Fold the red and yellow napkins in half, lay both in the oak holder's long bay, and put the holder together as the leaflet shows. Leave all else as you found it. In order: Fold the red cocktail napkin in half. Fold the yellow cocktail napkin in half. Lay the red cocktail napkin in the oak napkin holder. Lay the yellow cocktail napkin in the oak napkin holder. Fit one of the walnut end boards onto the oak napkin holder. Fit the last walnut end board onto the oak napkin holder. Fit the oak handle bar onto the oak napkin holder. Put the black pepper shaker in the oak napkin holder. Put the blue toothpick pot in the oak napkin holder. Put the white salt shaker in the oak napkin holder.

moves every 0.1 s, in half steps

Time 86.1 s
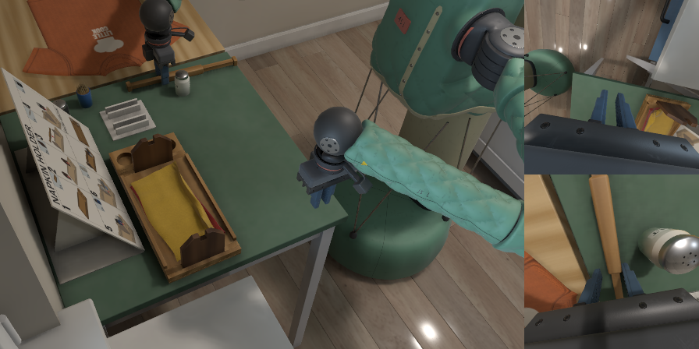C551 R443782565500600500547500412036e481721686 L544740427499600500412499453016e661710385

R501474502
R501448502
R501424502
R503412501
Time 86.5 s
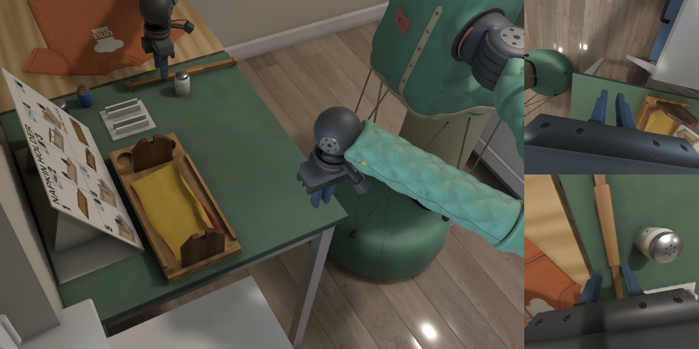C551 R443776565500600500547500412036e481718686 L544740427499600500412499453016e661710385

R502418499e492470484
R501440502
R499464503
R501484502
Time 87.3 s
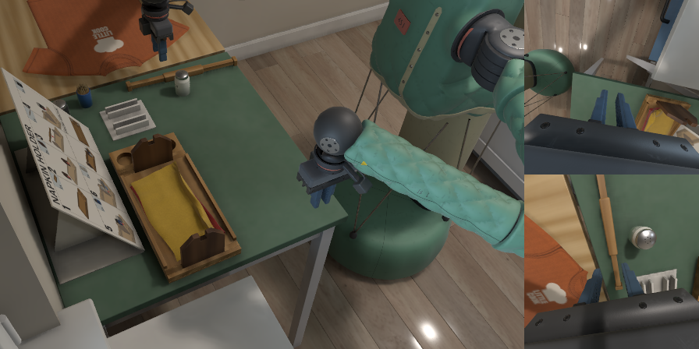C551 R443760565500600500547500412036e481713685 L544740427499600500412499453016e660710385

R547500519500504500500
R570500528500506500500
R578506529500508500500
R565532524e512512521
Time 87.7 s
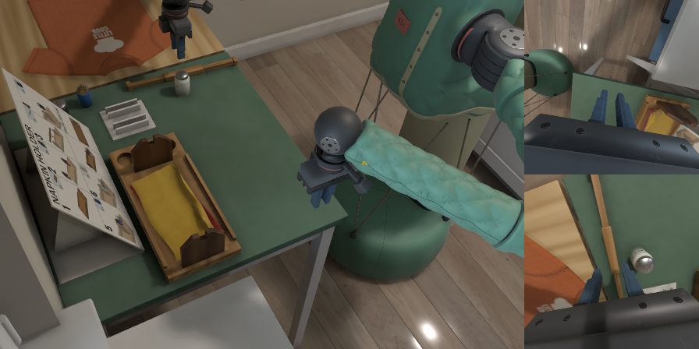C551 R457762570499600500543500410036e484714692 L544740427499600500412499453016e661710385

R542558515502504499500e506518513
R519574506e500526500
R507576503e497534492
R501564502e496524491
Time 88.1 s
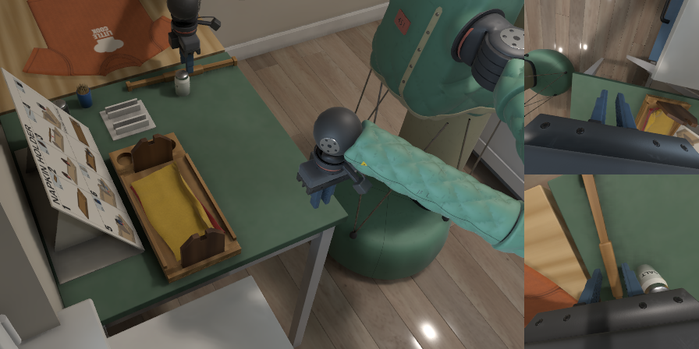C551 R460777571500600501542501409036e485718694 L544740427499600500412500453016e660710385

R501548502e498520497
R504526502
hold
hold
hold
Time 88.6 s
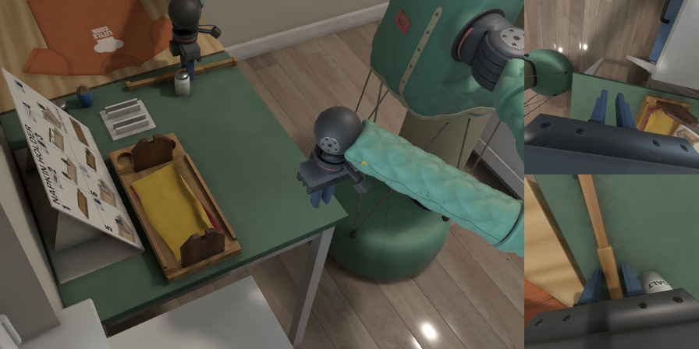C551 R461782571500600501542501409036e486721694 L544740427499600500412499453016e660710385

R500498500498500501464
hold
hold
hold
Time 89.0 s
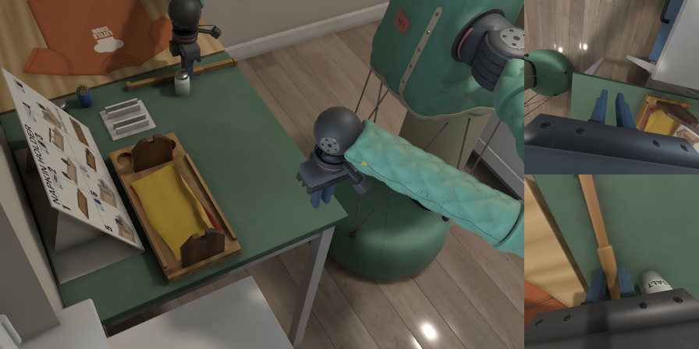C551 R461782571500600500542500409021e486721695 L544740427499600500412499453016e660710385

R501496502
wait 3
R501474502
R503446501
R502414496500502500500
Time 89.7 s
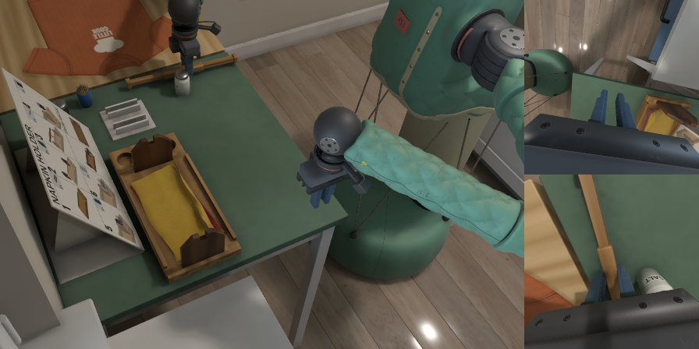C551 R461778571500600500542500409021e486719695 L544740427499600500412499453016e660710385

R503396486500506500500e486466476 Le488504501
R502392464500512500500e475462456
R504400442500520500500e467464433
R506424421502526499500e458478410
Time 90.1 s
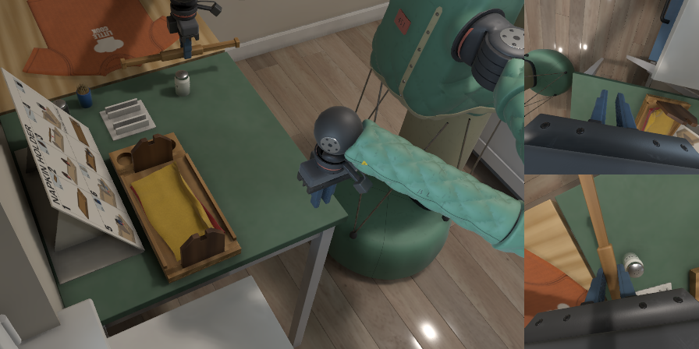C551 R461757564500600500534500406021e482712688 L544740427499600500412499453016e660711385

R507438403500532500500e456476397
R507458393500536500500
R508466391498538501500
R508474388498538501500
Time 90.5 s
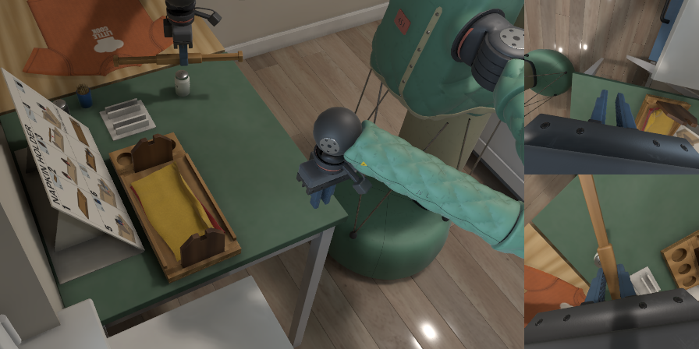C551 R462748543500600501510501400021e474707667 L544740427499600500412499453016e660711385

R508476388498538501500e472490381
R507480386500540500500e477484378
R507482389498540501500
R507484386498540501500
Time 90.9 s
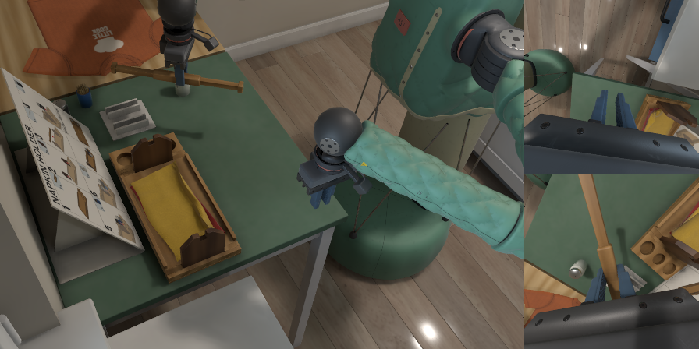C551 R463744518500600501481501402021e469704644 L544740427499600500412499453016e660711385

R507488389498538501500
R507488389498538501500e499494377
R507488386498540501500e504490378
R507490389498538501500e510492380
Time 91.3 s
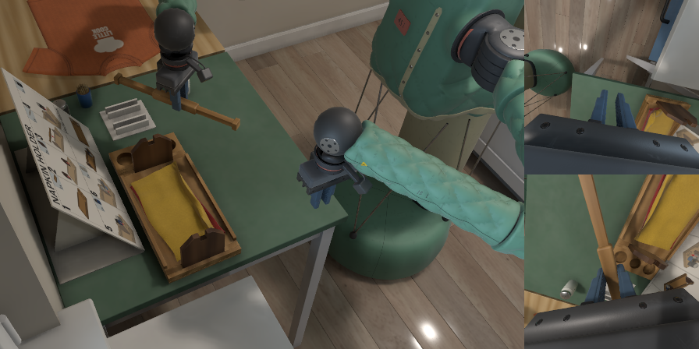C551 R464742495500600501455501411021e469701620 L544740427499600500412499453016e660711385

R507492389498538501500e515498376
R507492386498540501500e521498374
R507492389498540501500e527498375
R507494386498540501500e533502371
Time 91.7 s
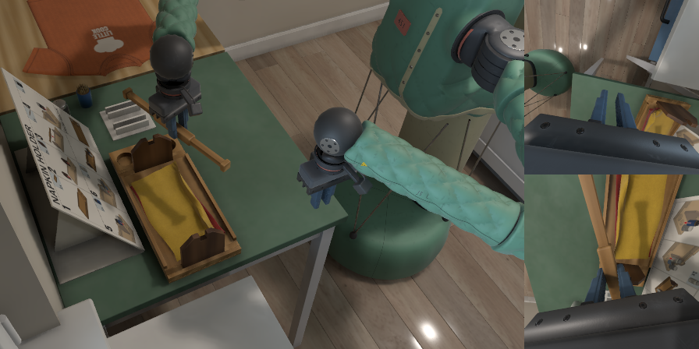C551 R465741471501600500431501427021e472699597 L544740427499600500412499453016e660711385

R507496389498538501500e539504372
R508502391498538501500e545504375
R507510396498536501500e549510377
R504522432498524501500e536518415
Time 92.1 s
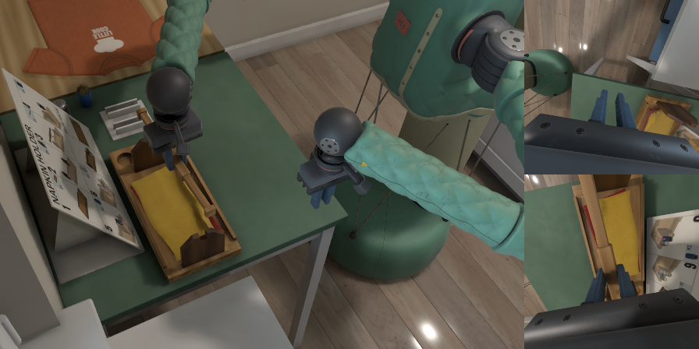C551 R466742447501600500414501448021e480699574 L544740427499600500412499453016e660711385

R503534472
R497526499
R497508507500500500500
hold
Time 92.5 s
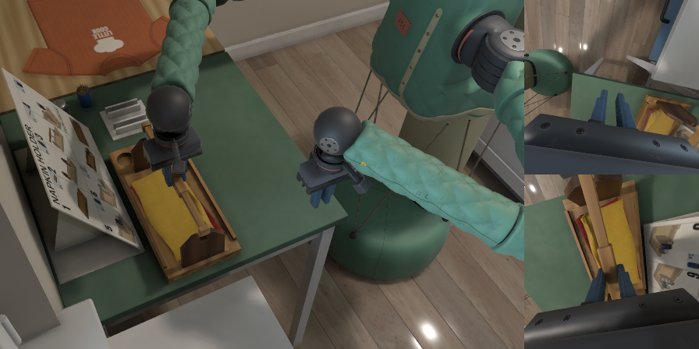C551 R466747443500600500412500452021e481701570 L544740427499600500412499453016e660710385

hold
hold
hold
hold
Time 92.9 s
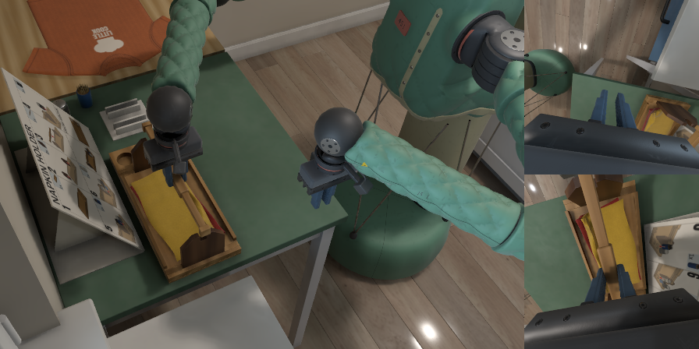C551 R467747443500600500412500452021e481701570 L544740427499600500412499453016e660711385

hold
hold
hold
R502494506
hold
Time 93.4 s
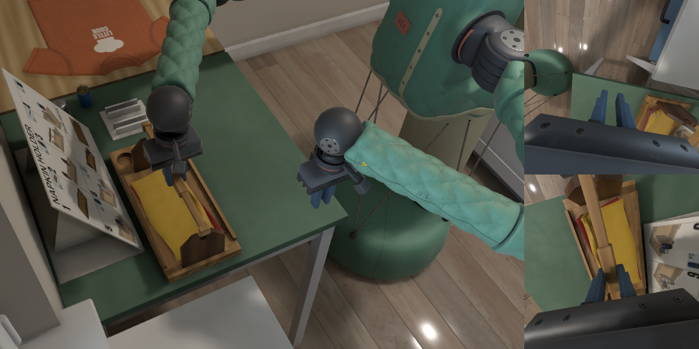C551 R467747444500600500412500452021e481701570 L544740427499600500412499453016e660711385

hold
hold
R499502506494500499500
R498508508491500497500
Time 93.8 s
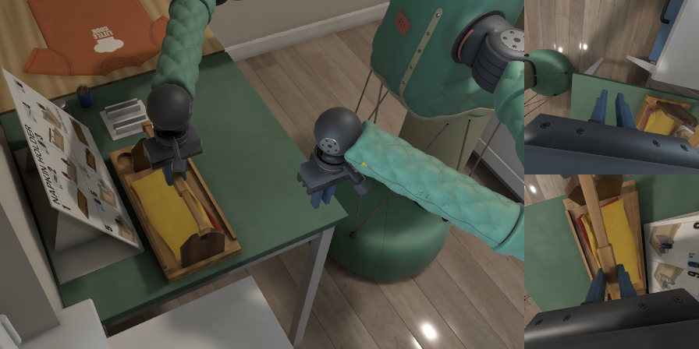C551 R466748444501600498412500452021e481702571 L544740427499600500412499453016e660711385

R497516509492502496500
R501518504
R507514496499500498500
R509506489
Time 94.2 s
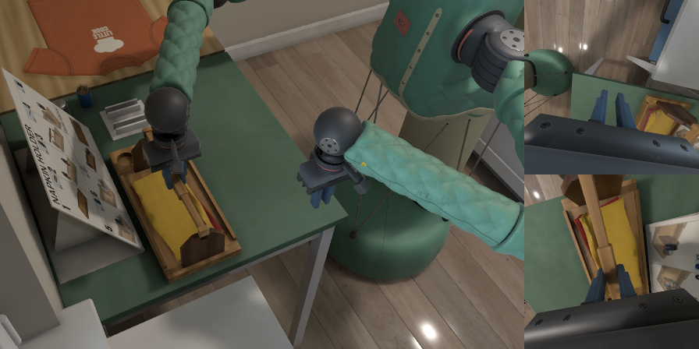C551 R467751444503600496412500453021e480705573 L544740427499600500412499453016e660711385

R509508492501500502500
R503514501505500504500
R499520506505500504500
R497524509504500502500
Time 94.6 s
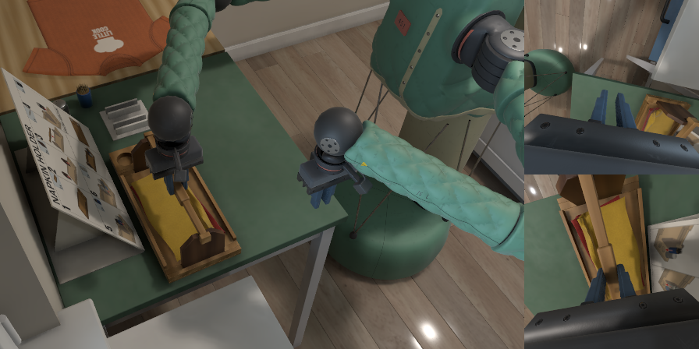C551 R467755443501600498412500453021e481706571 L544740427499600500412499453016e660711385

R498516508
R499504506501500502500e508504480
hold
hold
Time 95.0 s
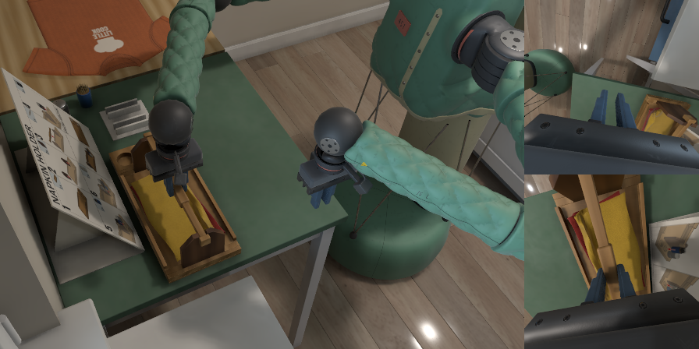C551 R466757444500600499412500452021e481706571 L544740427499600500412499453016e660711385

R502498503500500500515
hold
hold
hold
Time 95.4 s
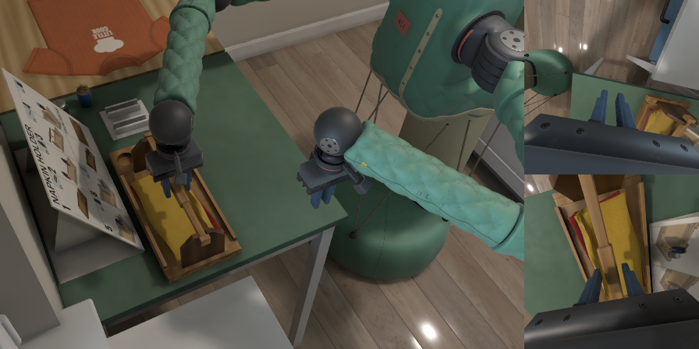C551 R467757444500600500412500452036e481706571 L544740427499600500412499453016e660711385

hold
hold
R499472503500500500522
R496450505
R475436524500498500500
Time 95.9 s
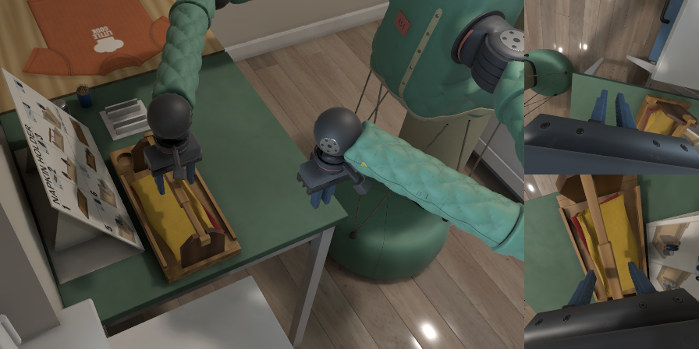C551 R466751444500600500412500452058e481704571 L544740427499600500412499453016e660711385

R452438547500496500500e493476522
R431452566499494498500e485482539
R421464573500492500500
R416472576500492500500
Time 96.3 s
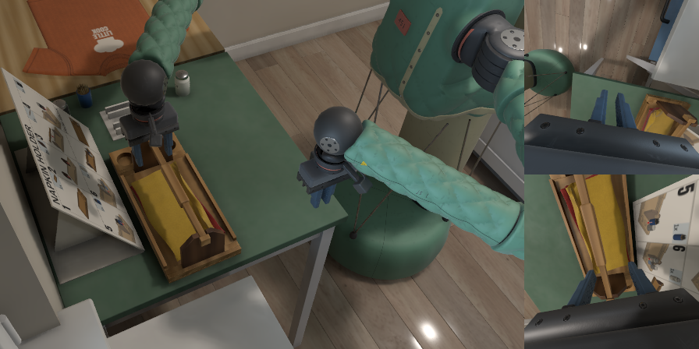C551 R451742457500600500414500448058e477699580 L544740427499600500412499453016e660710385

R416472576500492500500
R415474577500492500500e488498539
R416474579500492500500e490492536
R416476579501492502500
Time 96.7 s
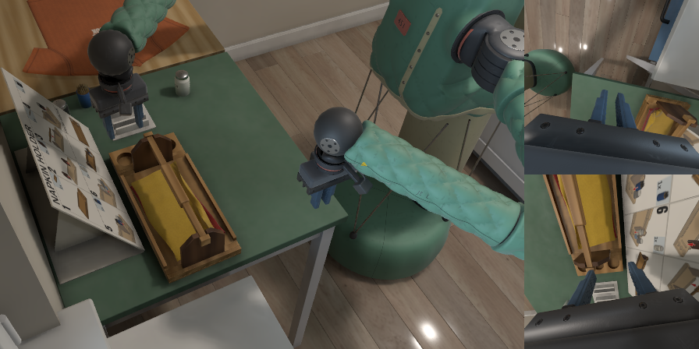C551 R434738473501600499417500444058e473697592 L544740427499600500412499453016e660711385

R416476579501494502500
R415478577500492500500
R416480576500492500500e496502519
R413484578500492500500e498500518
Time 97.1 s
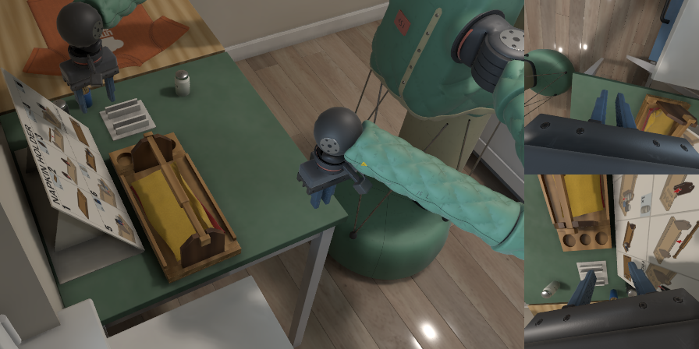C551 R416734488500600500421500439058e471697601 L544740427499600500412499453016e660711385

R415484577500492500500e500496510
R416490579500492500500e499502506
R418494578501492502500e499504498
R416506579501492502500e498512494
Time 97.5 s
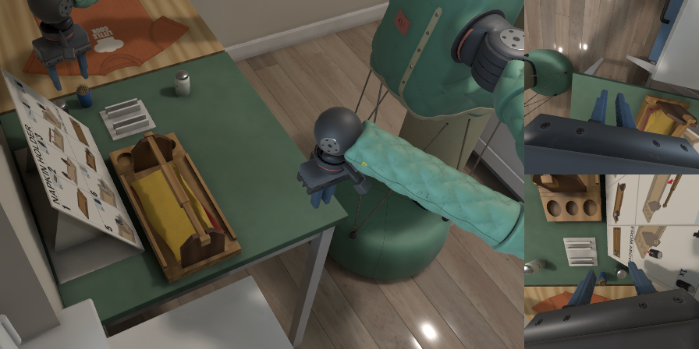C551 R399733504500600500424500435058e471695608 L544740427499600500412499453016e660711385

R418518575501492502500e500520490
R425542568498494501500e499528491
R441564555498496501500
R461588539
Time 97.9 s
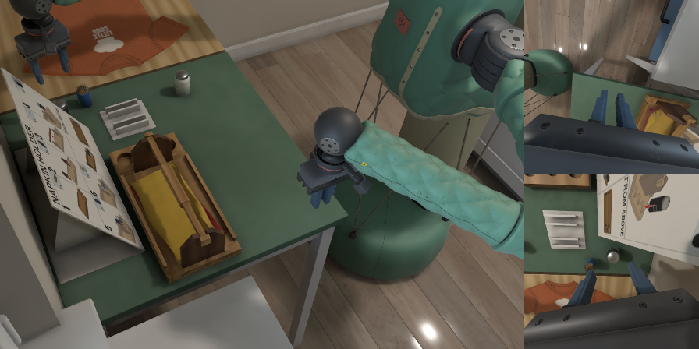C551 R384743516500600499427500432058e470699611 L544740427499600500412499453016e661710385

R483596521501498502500
R496584508
R501558504
R502528503
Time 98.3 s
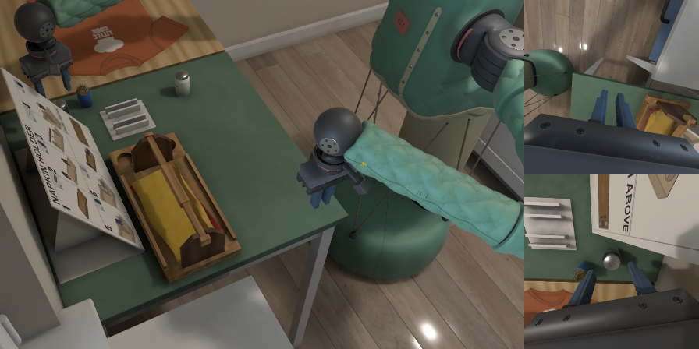C551 R383759518500600500428500431058e469708613 L544740427499600500412499453016e661710385

R502508503
hold
hold
hold
hold
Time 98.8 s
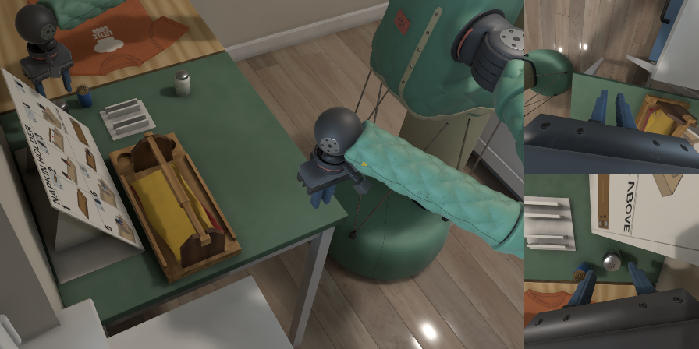C551 R383759518500600500428500431058e469709613 L544740427499600500412499453016e661710385

hold
R503496501
hold
hold
hold
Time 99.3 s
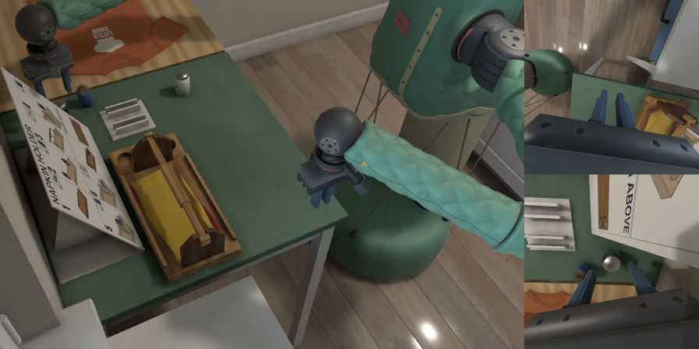C551 R383759518500600500428500431058e469709612 L544740427499600500412499453016e661710385

R501514504e504508471 Le486504497
R501532504
R499548503
R501556502
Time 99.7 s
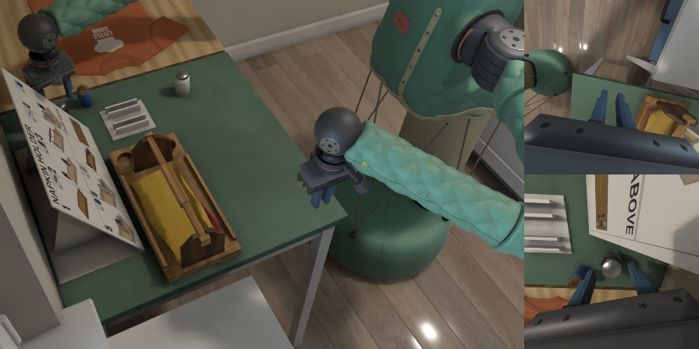C551 R383767518500600500428500431058e469711612 L544740427499600500412499453016e661710385

R502552503
R502538503
R502516503
hold
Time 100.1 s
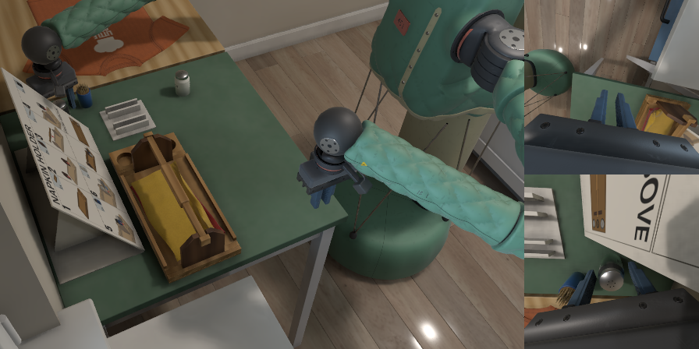C551 R383774518500600500428500431058e469716613 L544740427499600500412499453016e661710385

hold
hold
R501498502499500498460
R501498502499500498460
R501496502500500500460
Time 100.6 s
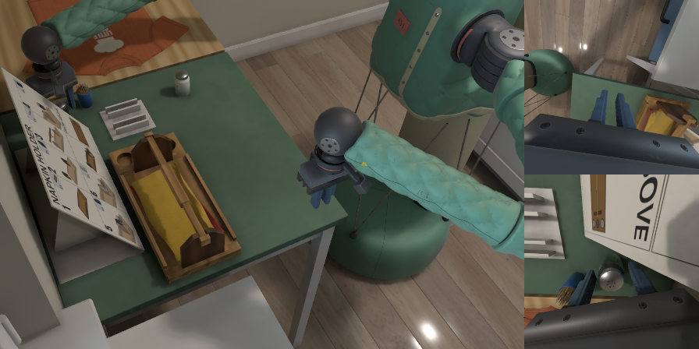C551 R383774518500600500428500431058e469716612 L544740427499600500412499453016e661710385

R502496503
R502496503
R502498503500500500460
R501498502500500500460
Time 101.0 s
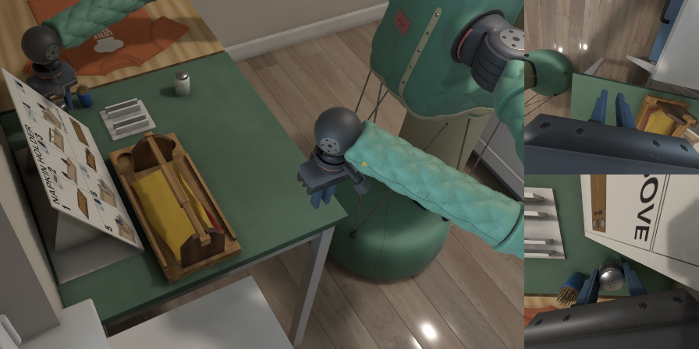C551 R383774518500600500428500431041e469716612 L544740427499600500412499453016e661710385

hold
hold
hold
R502476503
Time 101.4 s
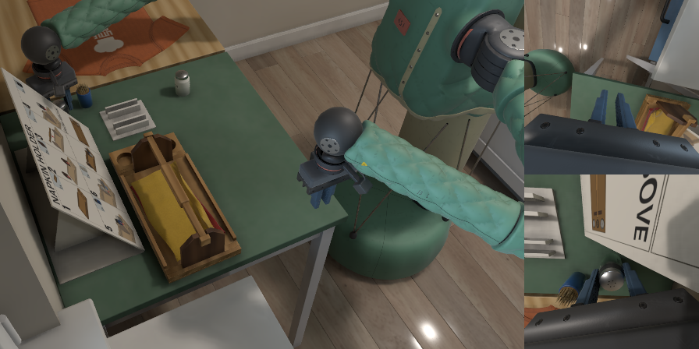C551 R383774518500600500428500431040e469716612 L544740427499600500412499453016e661710385

R502450503e503480476
R502416503e504462473
R504396502e504458466
R508384497500498500500e508456466
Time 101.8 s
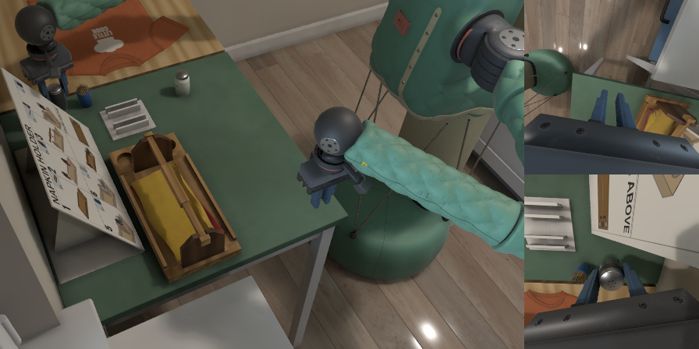C551 R383757518500600500428500431040e469708612 L544740427499600500412499453016e661710385

R511384495e508454458
R519388489500496500500e509454460
R528394484500494500500e511460463
R544402472500490500500e510462464
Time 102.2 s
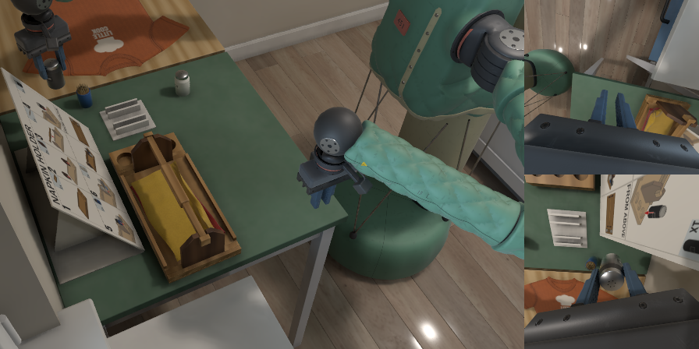C551 R387735514500600500430500428040e470697611 L544740427499600500412499453016e661711385

R561422461500488500500e509470463
R577456450499486498500e507490471
R584486443499484498500e505504472
R588514440500482500500e503516472
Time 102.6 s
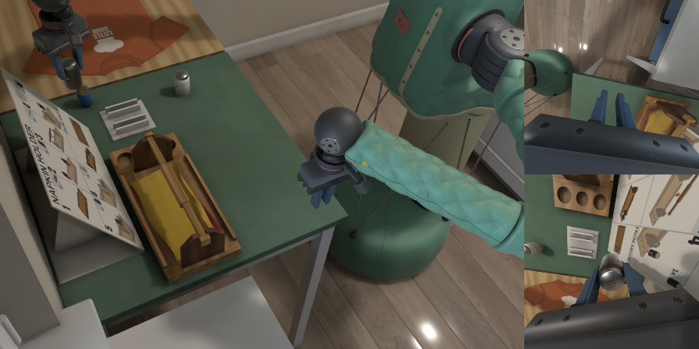C551 R403727503500600500438500421040e471692610 L544740427499600500412499453016e661710385

R584532443500482500500e501524466
R584544443499482498500e501532466
R581552445499484498500e501536463
R576564451500484500500e502542467
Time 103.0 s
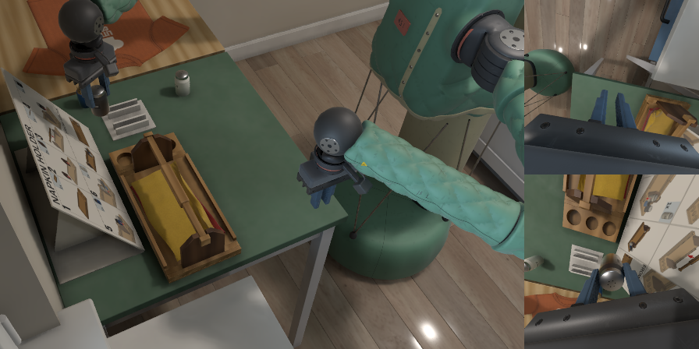C551 R417736492500600500447500415040e470697607 L544740427499600500412499453016e660710385

R567570457500486500500e501546463
R552582467499490498500e501552466
R539590476499494498500e501556470
R521576488500496500500e502546474
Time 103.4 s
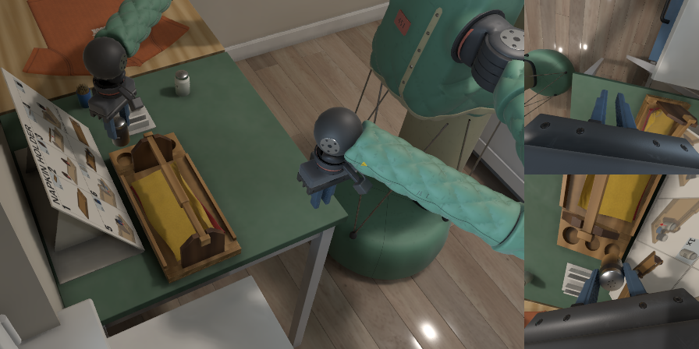C551 R429755484500600500454500411040e470706604 L544740427499600500412499453016e660710385

R508552497e504532481
R504524502
R502506503
hold
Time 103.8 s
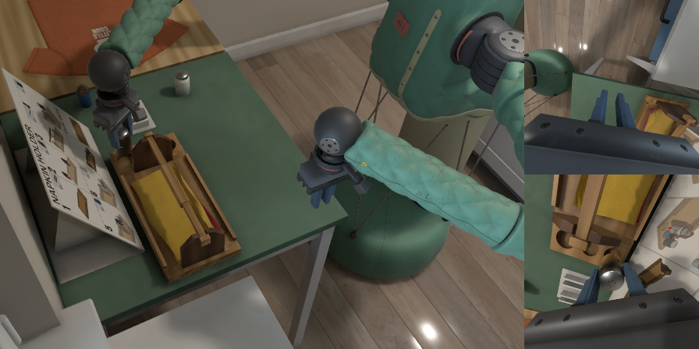C551 R429760483500600500455500411040e470709604 L544740427499600500412499453016e660711385

hold
hold
hold
hold
R500522500498500501500
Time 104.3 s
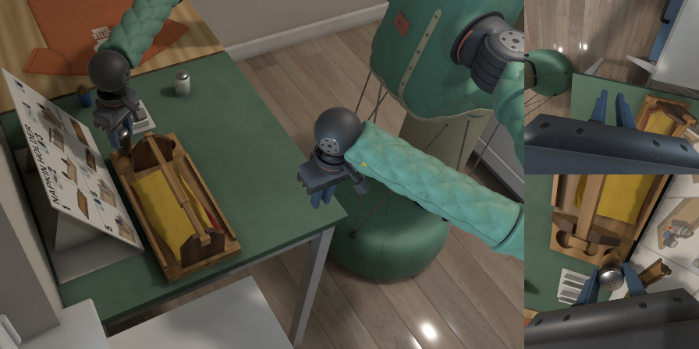C551 R429761483500600500455500411040e470709604 L544740427499600500412499453016e660711385

R502546499
R502548499
R502526499
R501516502
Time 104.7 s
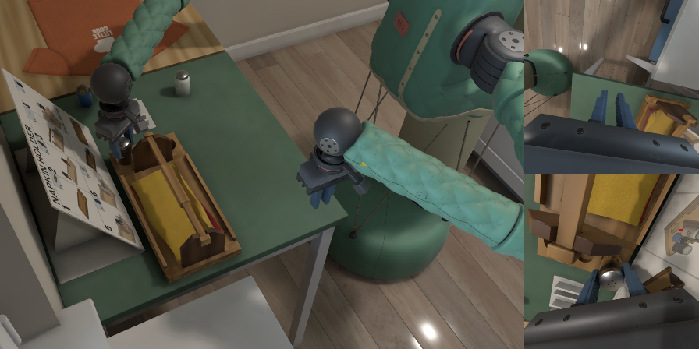C551 R429769483500600500455500411040e470714604 L544740427499600500412499453016e660711385

R502514503
R501510504
R501508502
hold
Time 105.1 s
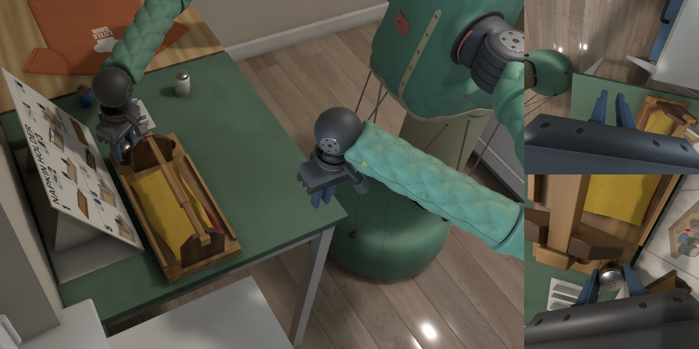C551 R429772483500600500455500411040e470715604 L544740427499600500412499453016e660711385

hold
R501502502500500500514
hold
hold
hold
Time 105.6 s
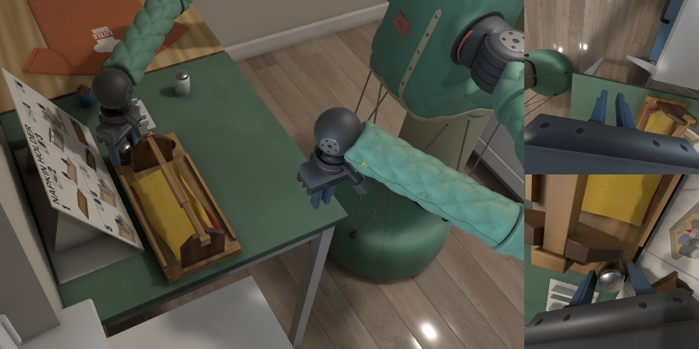C551 R429773483500600500455500411054e470716603 L544740427499600500412499453016e660711385

hold
hold
R502496503
hold
hold
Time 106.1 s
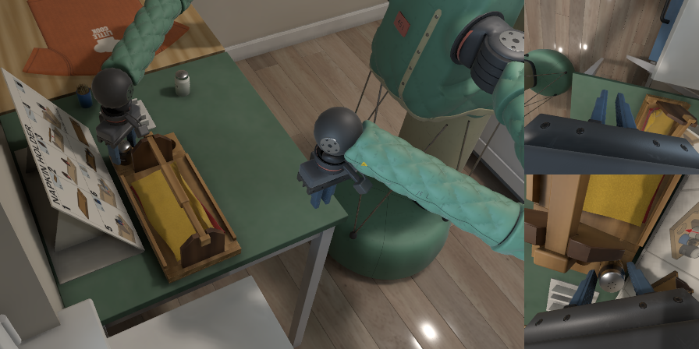C551 R430772483500600500455500411054e470716604 L544740427499600500412499453016e660711385

R501476502e503490483
R499452506
R491424518
R480420538
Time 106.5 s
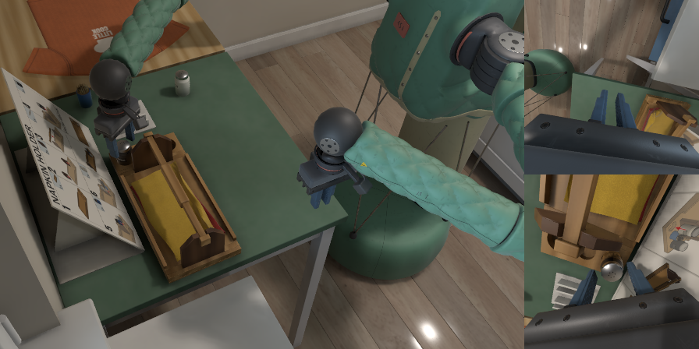C551 R429767483500600500455500411054e470711605 L544740427499600500412499453016e660712385

R461434563
R447462582e495488542
R439478592e495496549
R439482595e496496551
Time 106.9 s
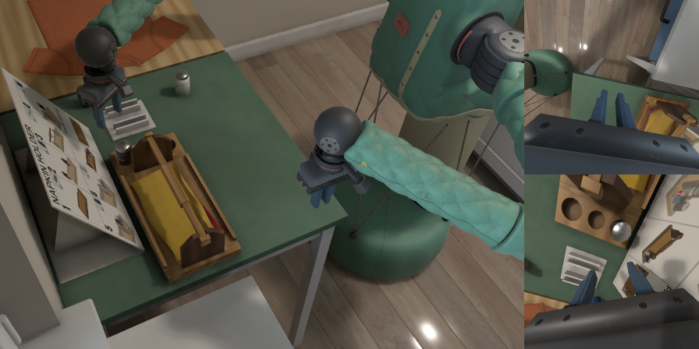C551 R419755498500600500455500411054e469707616 L544740427499600500412499453016e660711385

R440490597
R440492594
R438496593
R439500595e500508539
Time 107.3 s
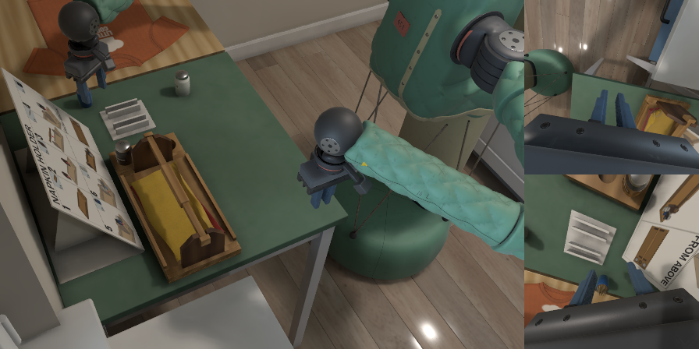C551 R406754518500600500455500411054e468707629 L544740427499600500412499453016e660711385

R441506591e500508532
R445510586e501510526
R461520563e500518514 Le488504501
R479524536e499518498
